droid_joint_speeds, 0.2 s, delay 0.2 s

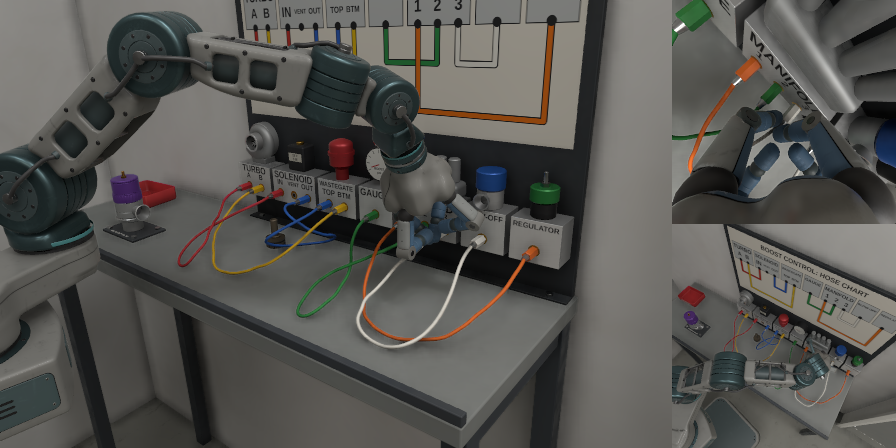R joints -28 75 44 69 -35 45 58, 679 -225 88, 48 8 -88, 23 -97 4, 16, tips 0 -14 159, -7 0 144, 0 20 124, -21 0 124. Torso joints 560. Base. Camera 63 -770 431, 57 74 -36, 78 -63 -5

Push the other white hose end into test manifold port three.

[-0.04, 0.11, -0.06, 0.09, -0.02, -0.02, -0.06, 1.00, 0.000, 0.000, 0.000, 0.000, 0.000, 0.000, 0.000, 0.000, 0.000, 0.000, 0.000, 0.000, 0.000, 0.001, 0.000, 0.00]
